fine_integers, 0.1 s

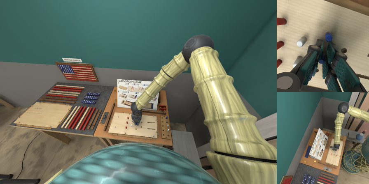R 508 89 891, 0 0 -100, 5 -100 0, 10. Base. Camera 130 13 1684, 69 11 -72, 16 -99 0
50810,8853,89092,-31359,-854,73,1049,0,0,0

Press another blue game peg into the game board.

50784,8877,89582,-31370,-859,53,0,23,0,-1
